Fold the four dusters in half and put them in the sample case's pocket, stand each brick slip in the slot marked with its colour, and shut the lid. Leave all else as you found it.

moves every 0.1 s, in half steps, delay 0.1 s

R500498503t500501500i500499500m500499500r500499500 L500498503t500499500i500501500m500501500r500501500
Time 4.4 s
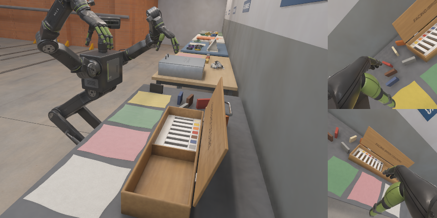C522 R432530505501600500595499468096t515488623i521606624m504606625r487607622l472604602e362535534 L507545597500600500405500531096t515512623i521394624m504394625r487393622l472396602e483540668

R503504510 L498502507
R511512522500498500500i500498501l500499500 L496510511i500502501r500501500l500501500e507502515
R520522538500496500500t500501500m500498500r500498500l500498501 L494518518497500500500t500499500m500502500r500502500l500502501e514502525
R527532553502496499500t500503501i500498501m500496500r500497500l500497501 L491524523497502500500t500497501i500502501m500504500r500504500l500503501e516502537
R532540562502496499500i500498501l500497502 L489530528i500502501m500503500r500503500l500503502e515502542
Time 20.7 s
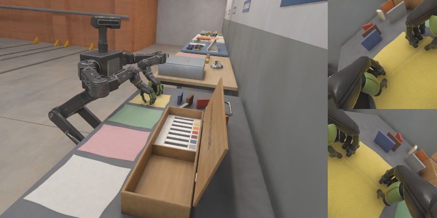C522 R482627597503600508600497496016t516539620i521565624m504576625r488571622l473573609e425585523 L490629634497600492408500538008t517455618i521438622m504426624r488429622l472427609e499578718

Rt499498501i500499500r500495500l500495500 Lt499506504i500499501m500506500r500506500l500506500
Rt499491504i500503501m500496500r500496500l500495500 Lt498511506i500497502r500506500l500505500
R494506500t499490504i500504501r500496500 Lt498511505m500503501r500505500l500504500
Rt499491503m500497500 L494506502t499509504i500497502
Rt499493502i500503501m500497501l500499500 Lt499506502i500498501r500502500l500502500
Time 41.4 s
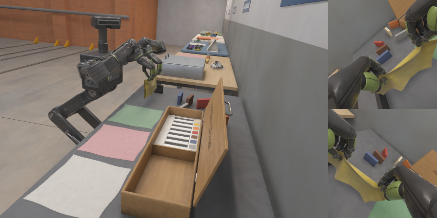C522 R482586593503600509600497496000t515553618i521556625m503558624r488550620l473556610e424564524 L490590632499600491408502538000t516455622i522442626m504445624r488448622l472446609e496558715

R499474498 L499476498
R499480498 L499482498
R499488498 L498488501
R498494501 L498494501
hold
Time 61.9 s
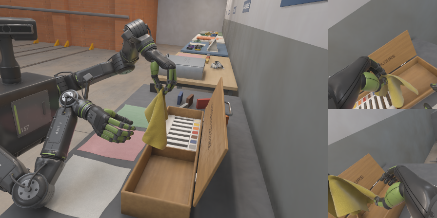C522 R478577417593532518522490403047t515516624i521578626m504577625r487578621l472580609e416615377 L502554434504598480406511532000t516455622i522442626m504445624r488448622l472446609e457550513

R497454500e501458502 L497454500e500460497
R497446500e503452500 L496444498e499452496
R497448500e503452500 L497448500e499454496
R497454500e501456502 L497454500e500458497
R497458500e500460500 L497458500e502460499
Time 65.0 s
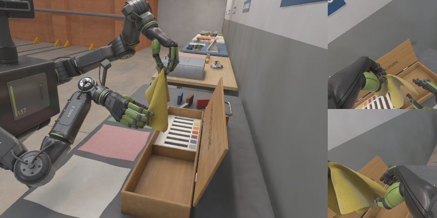C522 R491565422593532518522490403047t515516624i521578626m504577625r487578621l472580609e417600382 L502536434504598480406511532000t516455622i522442626m504445624r488448622l472446609e457532513

R497498500
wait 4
R496498498
hold
hold
hold
Rt500505500i500494500m500495500r500495500l500496500
hold
Rt500505500i500494500m500495500r500495500l500496500
Rt500504500i500497500m500496500r500496500l500496500
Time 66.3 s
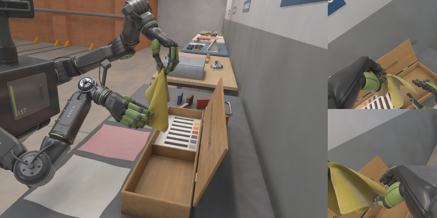C522 R491565421593532518522490403038t515520624i521572626m504573625r487574621l472576609e417600382 L502536434504598480406511532000t516455622i522442626m504445624r488448622l472446609e457532513

Ri500497500m500499500
Rt501509498i500494499m500497499
Rt500505500i500494500m500495500r500495500l500495500
Rt500504500i500495500
Rt500501501i500496500m500496500r500495500l500495500
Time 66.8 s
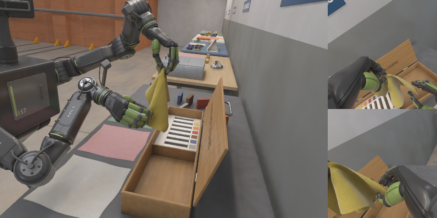C522 R491565421593532518522490403024t515527624i521565625m504568625r487568621l472571609e417600382 L502536434504598480406511532000t516455622i522442626m504445624r488448622l472446609e457532513

Rt500503500m500495500r500495500l500495500
Rt500501500i500499500m500499500
Rt500505499i500497500m500499500
Rt500502500i500499500m500499500
Rt500505499i500497499m500498499
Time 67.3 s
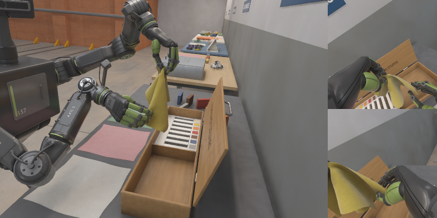C522 R491565421593532518522490403016t515531624i521561625m504564625r487563621l472565609e417600382 L502536434504598480406511532000t516455622i522442626m504445624r488448622l472446609e457532513

Rt500500501i500501500m500498500
Rt500503499i500497499r500494500l500494500
Rt500507498i500495499m500498500
Rt501509497i500494499m500498499r500494500l501494500
Rt501511497i500494499m500497499
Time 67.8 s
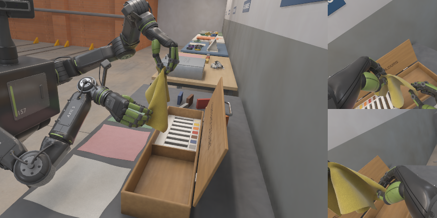C522 R491565421593532518522490403008t515536623i521557624m504561625r487557621l472560609e417600382 L502536434504598480406511532000t516455622i522442626m504445624r488448622l472446609e457532513

Rt501510497i500495499m500497499
Ri500495498m500497499r500499500l500499500
Rt501508497i499494498m500497499r500498500l500498500
Ri499493498
Rl500498500
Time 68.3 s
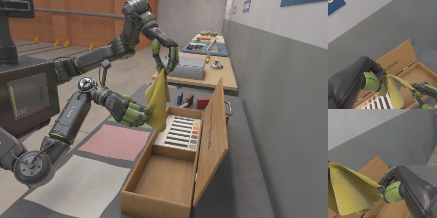C522 R491565421593532518522490403000t516542622i521556624m504557623r487555622l473557609e417600382 L502536434504598480406511532000t516455622i522442626m504445624r488448622l472446609e457532513

Rt501508497m500499500r500499500
Rt501509497i500492497m500498500r500499500l500499500
Rl500499500
Rr500499500
Rt501510497r500499500l500499500
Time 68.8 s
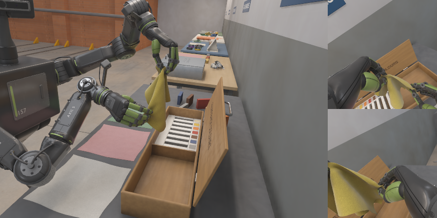C522 R491565421593532518522490403000t516542622i521555625m504555624r487553621l472555609e417600382 L502536434504598480406511532000t516455622i522442626m504445624r488448622l472446609e457532513

hold
Ri499491497r500499500l500499500
Rm500498500r500499500
Rt501510496l500499500
Ri499490497r500499500
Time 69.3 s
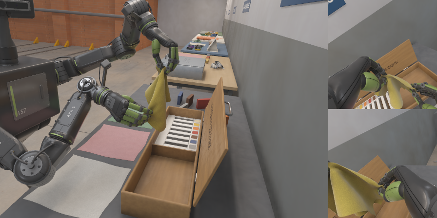C522 R491565421593532518522490403000t516543622i521556625m504555624r487552622l472554609e417600382 L502536434504598480406511532000t516455622i522442626m504445624r488448622l472446609e457532513

Rm501497499r500499500l500499500
Rt501511496
Ri500489496r500499500l500499500
hold
Rr500499500l500499500
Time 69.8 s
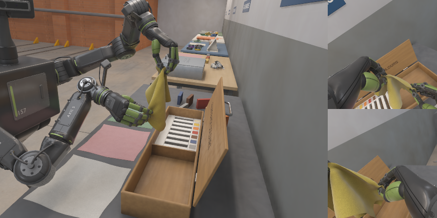C522 R491565421593532518522490403000t516542623i521555626m505554624r487550622l472552610e417600382 L502536434504598480406511532000t516455622i522442626m504445624r488448622l472446609e457532513

hold
hold
hold
hold
hold
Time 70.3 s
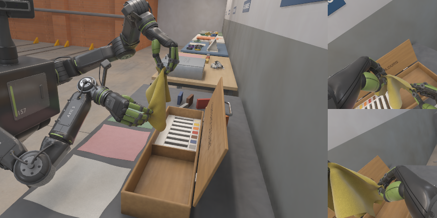C522 R491565421593532518522490403000t516542623i522555626m505554624r487550622l472552609e417600382 L502536434504598480406511532000t516455622i522442626m504445624r488448622l472446609e457532513

R496498495497498503500 L496500498
R495498494494494505500 L493504498
R492500491492490507500e495494475 L490510498
R490500488491488508500 L487512498503502500500
R490500488488486508500 L486516499
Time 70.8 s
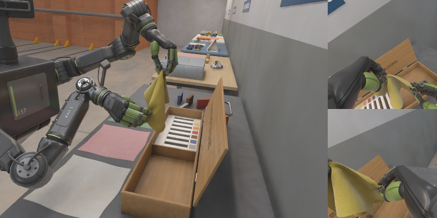C522 R490566420591536521527486405000t516542623i522555626m505554624r487550622l472552609e416599380 L501538434504598480406511532000t516455622i522442626m504445624r488448622l472446609e457533514

R488500486489486509500 L486516499
R488500486488486510500 L486518499500502500500
R488500489488484510500 L486516499501502502500
R490502488488484510500 L486516499501502502500
R490502488489486509500 L487516498503502500500
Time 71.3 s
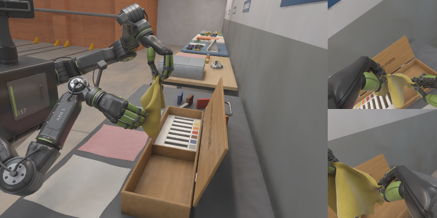C522 R488567418584547528542479411000t516542623i522555626m505554624r487550622l472552609e413598372 L498543434503598481406509533000t516455622i522442626m504445624r488448622l472446609e458535516

R490500488488486510500 L487518498
R488500486488484510500 L486518499502502499500
R488500489488484510500e488486468 L487516500
R488502489488486510500 L487516500501502502500
R490502488488486510500 L486516499501502502500
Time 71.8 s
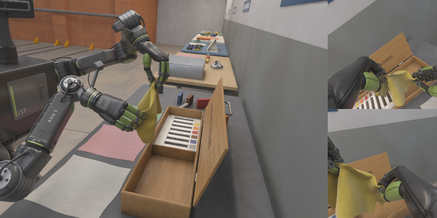C522 R485569415574558532555474421000t516542623i522555626m505554624r487550622l472552609e410596365 L495548433504598483407510535000t516455622i522442626m504445624r488448622l472446609e458538518

R490502488489484509500 L486518499
R490500488489484509500 L486518499502502499500
R489500491488484510500 L486516499503502500500
R489500491488486510500 L487516500501502502500
R490502488488486510500 L487516500501502502500
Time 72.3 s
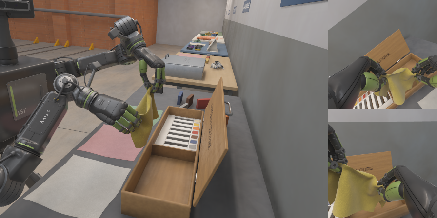C522 R482570412564569535568471432000t516543623i522555626m505554624r487550622l472552609e407593358 L492554433503599484407508537000t516455622i522442626m504445624r488448622l472446609e459540519

R490502488488484510500 L487516500
R491502489488484510500 L486518499502502499500
R491500489488486510500 L486518499
R489500491488486510500 L487516500501502502500
R489502491488486510500 L487516500501502502500
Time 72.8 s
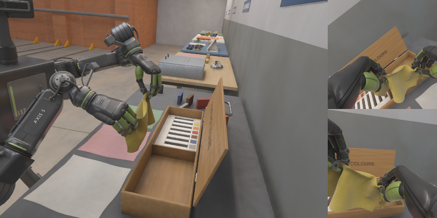C522 R480572409552578534579471446000t516543623i522555626m505554624r487550622l472552609e405590354 L489559433502599485408508538000t516455622i522442626m504445624r488448622l472446609e459542521

R489502491488484510500 L487518500503502500500
R489502491488484510500 L487518500e500502506
R489502491488486510500 L487516500502502499500
R489502491491486511500 L486514499
R489502491491484511500 L486516499501502502500
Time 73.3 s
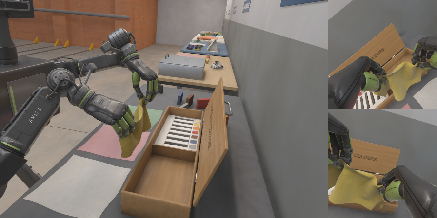C522 R477573406538587530589475462000t516543623i522555626m505554624r487550622l472552609e403586350 L485564433502599487409507540000t516455622i522442626m504445624r488448622l472446609e460544522

R491502489488484510500 L487518500501502502500
R489502491487486509500 L487518500
R491502492488486510500 L487518500500502500500
R491502492488484510500 L487516500
R489502491488484510500 L487516500503502500500
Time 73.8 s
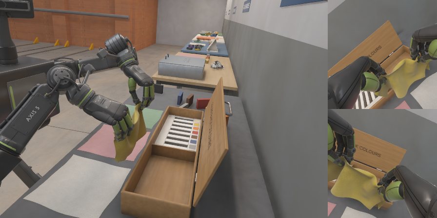C522 R474575403527593525595479476000t516543623i522555626m505554624r487550622l472552609e402583348 L483569433501599487409506542000t516455622i522442626m504445624r488448622l472446609e460546523

R489502491488486510500 L486516499503502500500
R489502491488486510500e498480491 L486518499
R491502492488484510500 L487518500502502499500
R491502492488484510500 L487518500
R489502494489486509500 L487516500501502502500
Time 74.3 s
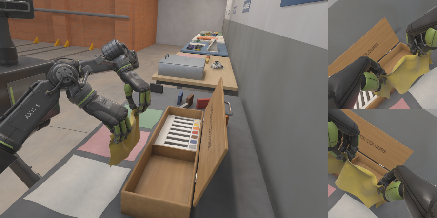C522 R472576400514598517599487491000t516543623i522555626m505554624r487550622l472552609e401579346 L480574433501599489410506543000t516455622i522442626m504445624r488448622l472446609e460548523

R489504494489488509500 L490516501501502502500
R492502494491488508500 L490512501
R493500495492490507500 L490508501
R495500497495494504500 L493506501
hold
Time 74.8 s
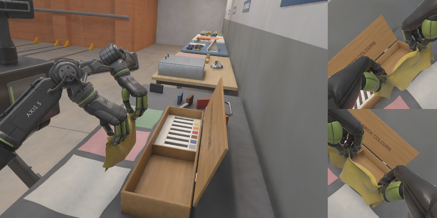C522 R470577398506599509600494503000t516543623i522555626m505554624r487550622l472552609e402577346 L477578433501599490410505544000t516455622i522442626m504445624r488448622l472446609e461550523

hold
hold
hold
hold
R498498504
